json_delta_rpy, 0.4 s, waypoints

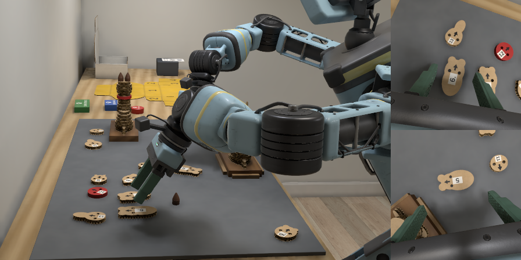R 536 17 91, 3 38 -92, 100 -10 0, 110. L 585 339 66, 50 22 -84, 40 -92 0, 64. Base. Camera 272 1290 515, 19 -94 -30, -98 -21 4

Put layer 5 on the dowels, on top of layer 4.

{"right": {"position": {"x": 8.5, "y": 50.9, "z": -22.4}, "rotation": {"roll": -4.4, "pitch": -0.1, "yaw": -14.4}}, "left": {"position": {"x": 0.0, "y": -0.1, "z": -0.1}}, "base": {"forward": -0.1, "left": -0.1, "turn_left": 0.0}}
